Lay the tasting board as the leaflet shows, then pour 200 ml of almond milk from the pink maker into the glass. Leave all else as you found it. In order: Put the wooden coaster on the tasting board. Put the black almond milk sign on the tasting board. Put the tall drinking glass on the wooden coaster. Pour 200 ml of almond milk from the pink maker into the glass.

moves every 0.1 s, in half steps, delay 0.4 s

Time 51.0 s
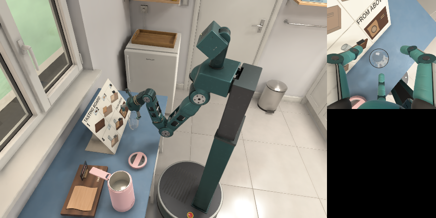C542 R465731495484588544599512512100t500442652i550529652m450529653e519742467

R501576498t500503500i496498500m504498500
R500570500i500500501m500500499
R500556500i500500501m500500499
R500532500i501500500m499500500
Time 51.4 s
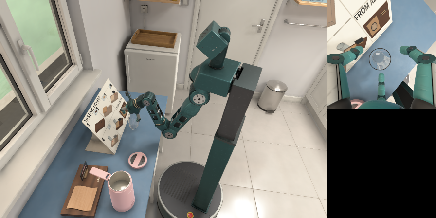C542 R464738495484588544599512512094t500445652i548528652m452528653e524744466

hold
hold
hold
Rt500505500i496498500m505497500
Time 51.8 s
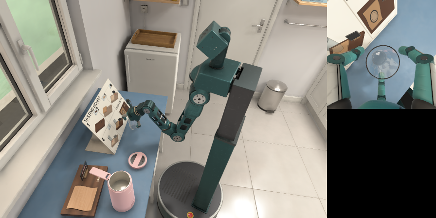C542 R464752495484588544599512512091t500446652i547527653m453527652e537748463

hold
Rt500505500i496498500
Rt500505500i496498500m504497500
Rt500505500i496498500m504498500
Rt500505500i496497500m504498500
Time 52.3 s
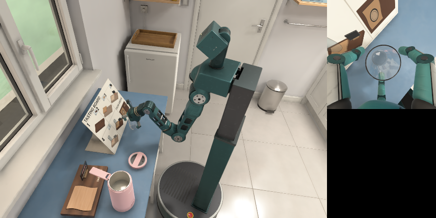C542 R464752495484588544599512512090t500447652i547527653m453527652e538749463

Rt500505500i496497500m504498500
Rt500505500i496497500m504498500
Rt500505500i496497500m504498500
Rt500505500i495497500m499500500
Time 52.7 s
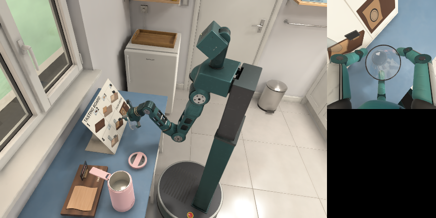C542 R464752495484588544599512512076t500455652i541524653m460523652e538749463

Rt500501500i499499500m501499500
Rt500505498i493496498m508495498
Rt500511497i487492496m515491496
Rt500514496i482490495m519489495
R500500500
hold
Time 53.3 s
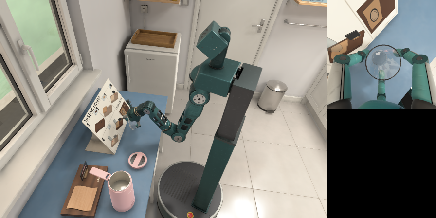C542 R464752495484588544599512512068t500460653i537521653m461522653e538749463

Rm517490496
hold
hold
hold
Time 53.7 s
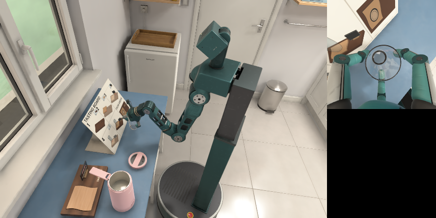C542 R464752495484588544599512512065t500461652i535520652m464521652e538749463

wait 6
R500488500
R500466500
R494448484500496500500
R486442455494488501500
R477446428492482502500
R469452416491478503500
R463458410491476503500
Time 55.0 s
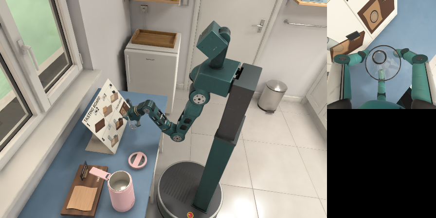C542 R464749495484588544599512512065t500461652i535520652m464521652e536748464

R459460409491476503500
R456462410490478505500
R452462412490480505500
R452462412490480505500
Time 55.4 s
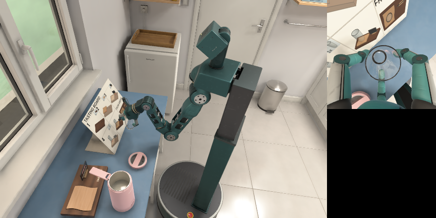C542 R461739483479590539597514521065t500461652i535520652m464521652e525744462

R452464412491482506500
R450464411493484507500
R450462411493484507500
R451462414491484506500
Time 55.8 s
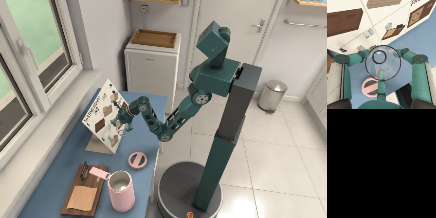C542 R450730461469591527591519537065t500461652i535520652m464521652e514739456

R451464414491484506500
R450464411494486506500
R451464409496486507500m516489495
R453466410496488507500
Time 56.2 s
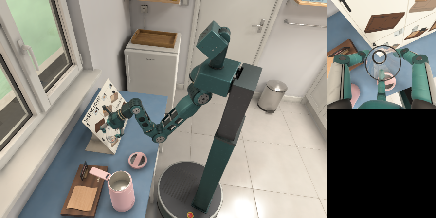C542 R439722442463591518585525547064t500461652i535520652m464521652e506732447

R453468410496488507500
R454472409496488507500
R455474407498488506500
R457480404501486506500m516489495
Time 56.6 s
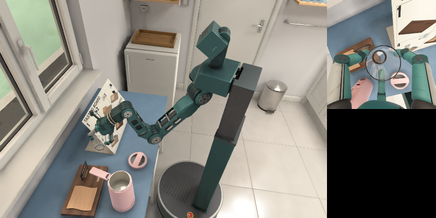C542 R428715422458590509578530555064t500461652i535520652m464521652e499724438

R458488402501486506500m516489495
R463504402507484504500m516489495
R470520402512484503500m516489495
R482544413518482502500m516489495
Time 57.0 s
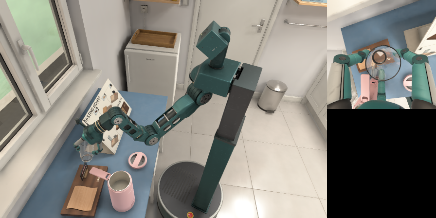C542 R418709402455589504572534561064t500461652i535520652m464521652e494715429

R497568427523480498500m516489495
R507588448522482495500i484490496m516489495
R514596466520484494500m516489495
R517594485517488496500m516489495
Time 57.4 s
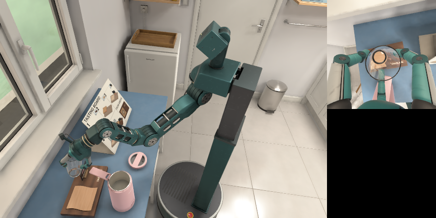C542 R411709383453588503565532569064t500461652i535520652m464521652e493704419

R512578496510492499500m516489495
R507550500504496498500m516489495
R503520499m516489495
R500502500m516489495
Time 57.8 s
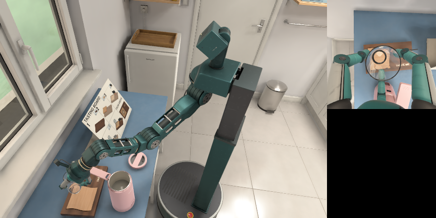C542 R411727368455589512555516582064t500461652i535520652m464521652e496702413

Rm516489495
Rm516489495
Rm516489495
Rm516489495
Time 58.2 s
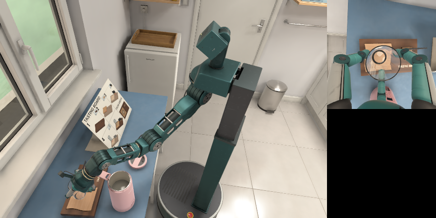C542 R413739367456588515552512585064t500461652i535520652m464521652e498705413

R502498501m516488495
Rm516488494
Rm516488494
Rm516488495
Ri484490495m516489495
R502504501498500499500m516489495
R501510503498500496500m516488495
R501514503499500494500m516488495
R499516502m516488495
R500516500498500499500m516488495
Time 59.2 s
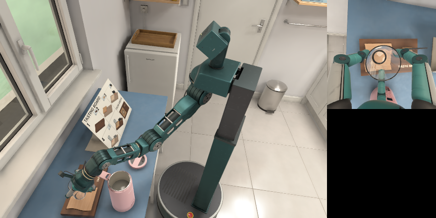C542 R413739367456589515552512584064t500461652i535520652m464521652e498706413

R502516501m516488495
R502510501m516488495
Rt500513497m516488495
Rm516488495
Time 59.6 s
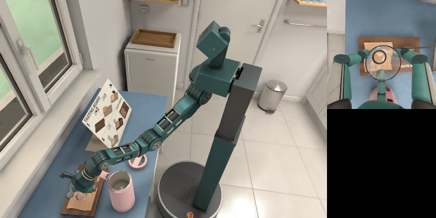C542 R413742368459590514553511584064t500461652i535520652m464521652e497706414

Rm516488495
Rt500510498i488492497m512491497
Rt500503499i496497499m504497499
Rt500499500i501500500m499500500
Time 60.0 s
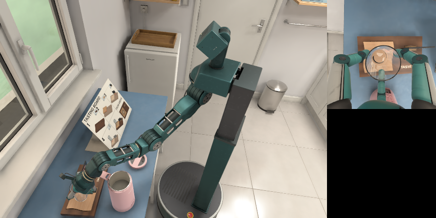C542 R413745368459590514553511584065t500461652i535520652m464521652e498706414

Rt500499500
Rt500498500i501501500m499501500
R500500500t500498500i502501500m498501500
Rt500494500i505503500m495503500
Rt500489500i509505500m491505500
Rm493504500
hold
Ri502501500
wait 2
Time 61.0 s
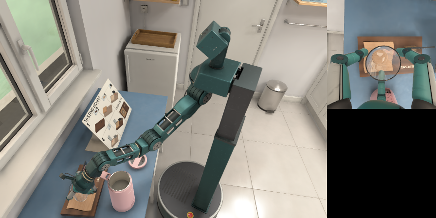C542 R413744368459590514553512584079t500453652i541524652m458524653e498706414

hold
R500466500t500494500i505503500m496503500
R502434497t500489500i509505500m491505500
R511418476500502507500t500484500i513508500m487508500
R526426452502502516500t500483500i515509500m485509500
R554450428504500524500t500485501i516509500m484509500
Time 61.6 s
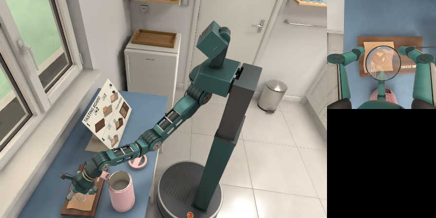C542 R413745368459590514553511584089t500447652i546527652m454527652e498706414

R578478412508496531500t500485500i514508500m486508500
R598494413512494536500
R609494427515492536500
R617494447516490534500t500498500
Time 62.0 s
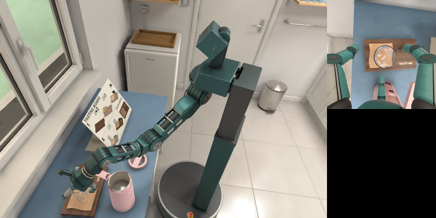C542 R414731364455588514553514584114t500434652i556532653m444533653e499703410

R624496463518490535500
R627500484519492536500
R628504504519494536500
R624510530521494537500
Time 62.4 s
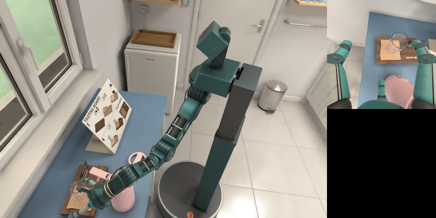C542 R434726345433572517544520587148t500416652i573542653m427542653e516712401

R614518552522492540500
R596530576522490540500
R578542593523488538500
R554556601523484534500
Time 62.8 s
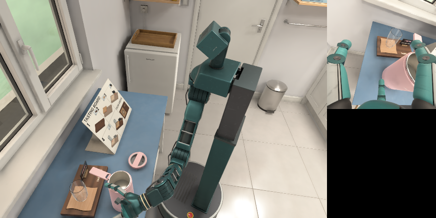C542 R461724341415549520533519593148t500415653i573542653m427542653e536726403

R533564600523480531500
R518558583519480522500
R512546560515484514500
R506526532507492507500
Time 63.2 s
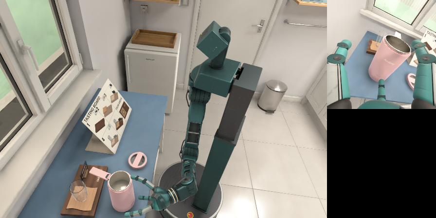C542 R483729356404520518520512597148t500415653i573542653m427542653e552743424

hold
hold
hold
hold
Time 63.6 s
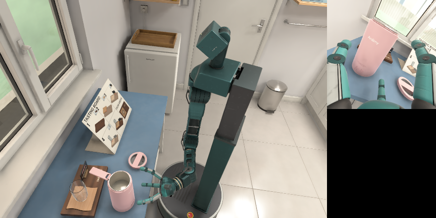C542 R488740373400501504504501600148t500415653i573542653m427542653e556751453

Rt500496498i504502498m496502498
Rt500488492i511506493m489506493
Rt500481487i518510488m482510488
Rt500481486i518511487m482510487
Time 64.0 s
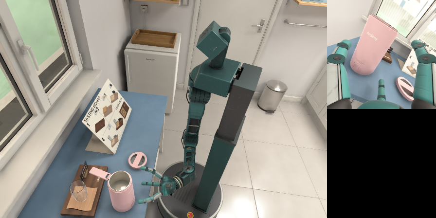C542 R488742374400500504504500600148t500415653i573542653m427542653e556751455

Rt500487490i513507490m487507490
hold
hold
Rt500500499
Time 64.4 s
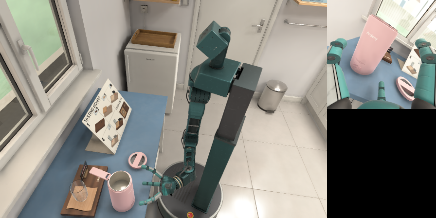C542 R488742374400500504504500600148t500404646i582547647m418547647e556751454

R496502500t500507505i498499501m502499501
R476504501t500507506i495497503m505497503
R455508500t500505504
R438512501t500504503i495497503m504497503
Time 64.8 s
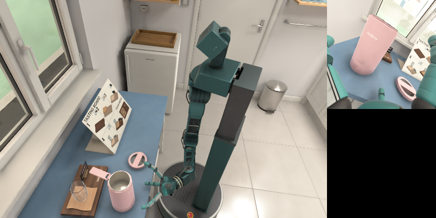C542 R488742374400500504504500600148t500391636i594554638m406554638e556751454

R429512500500498500500t500500499i500500499m500500499
R426510500t500506503i492495505m508495505
R428510501t500500501i499499501m501500500
R438508503t500502501i494497504m505497503
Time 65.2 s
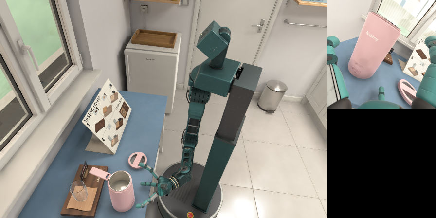C542 R481743374400500504504500600148t500398641i590552640m410552640e556751454

R451506502t500511505i483490508m517490508
R474504500t500499500i501501500m499500500
Rt500497499
Rt500493497
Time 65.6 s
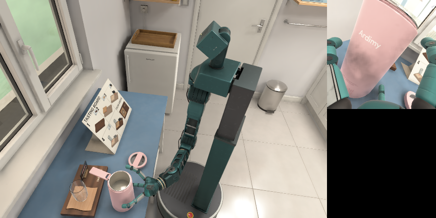C542 R467745374400500503503500600148t500402643i585549643m414549643e553750450

hold
Rt500503503i497498503m502499502
Rt500508505i494497504m504498503
Rt500507505i494496505m505497504
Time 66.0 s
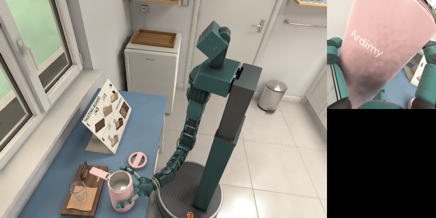C542 R461746374400500503503500600148t500401643i584549644m416549644e551750448

R499500502t500501500i494496504m505497503
Ri495497503m504498503
Ri495497504m504498503
Ri496498503
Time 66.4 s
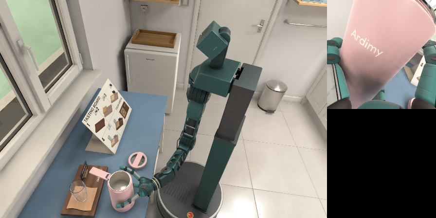C542 R461746374400500503503500600148t500404646i583548646m416548645e551750448

Ri496498503m504498503
Ri494496502m504498503
Ri494496501m504498503
Rm505497502
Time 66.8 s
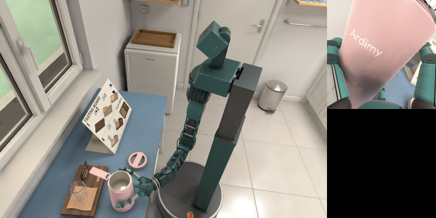C542 R461746374400500503503500600148t500404645i577544650m421546648e551750448

Ri497498499m506497501
Ri497498499
Ri496498500m504497500
Ri495497500m504497500
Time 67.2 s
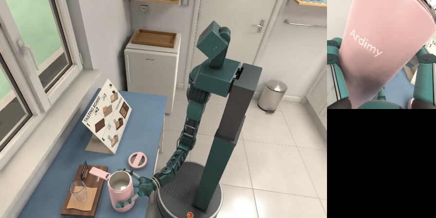C542 R461746374400500503503500600148t500404645i570540653m425543652e551750448

Ri495497500m504497500
Ri495497500m504498500
Ri495497500m504498500
Ri495497500m504498500
Ri495497500m504498500
Rt500505503i498499500m501500500
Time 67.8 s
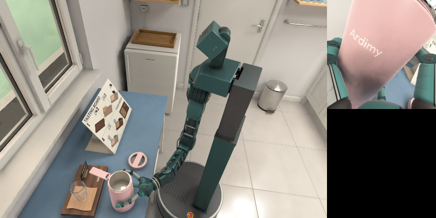C542 R461746374400500503503500600144t500404645i561535652m435537653e551750448

Rt500530511i481489501m519489502
Rt500545511i462478496m538478498
Rt500554508i448470487m553470490
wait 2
R498476499m549472490
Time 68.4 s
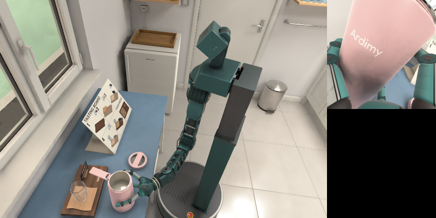C542 R461746374400500503503500600135t500409648i557533652m440535653e551750448

R497452501502502501500
R487434509506508502500i452473487m545475491
R479432522511516502500m542476490
R471442534518524502500
R465454537519528503500
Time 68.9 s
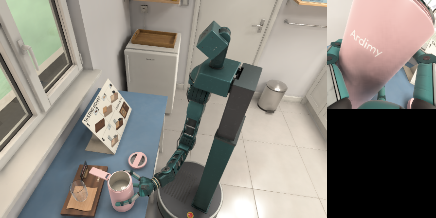C542 R461745375400501503503499600127t500409647i554531653m445532654e551750448

R460466536522530502500
R461470535522530502500
R465468532521530501500
R467468533521530501500
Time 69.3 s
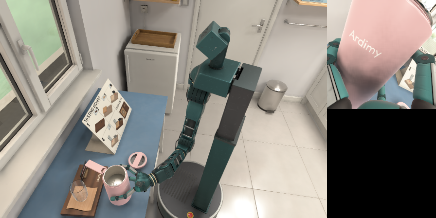C542 R456734379401500514514489598125t500406645i552530654m449529654e548749444

R466470535521530501500
R464472534522530502500
R463476536522530502500
R465482537522530500500t500557510i456474486m537478490
